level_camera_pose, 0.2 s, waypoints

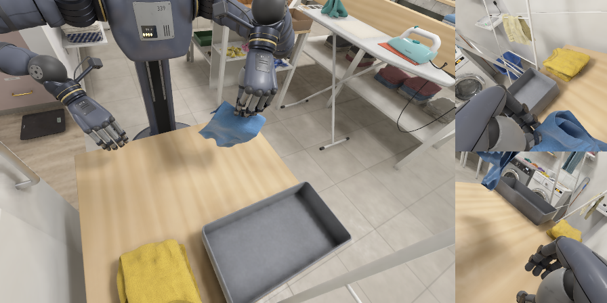R -264 486 414, 27 96 -1, 73 -21 -65, 31, tips 15 24 124, 21 69 125, 4 70 125, -13 70 122, -28 72 109. L 68 325 395, -17 99 -2, -11 1 99, 0, tips 15 -36 124, 21 -50 126, 4 -49 126, -13 -47 121, -27 -49 109. Base. Camera 1389, 9 77 63, 99 -12 0
R434621354527596499573479435031t500500500i500500500m500500500r500500500l500500500 L517581349483599498489501599000t500500500i500500500m500500500r500500500l500500500 B500500500

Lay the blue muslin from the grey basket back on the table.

R434622353527596500573479435031 L517582348483599498489500599000t506461479i497525486m501513493 B501500500
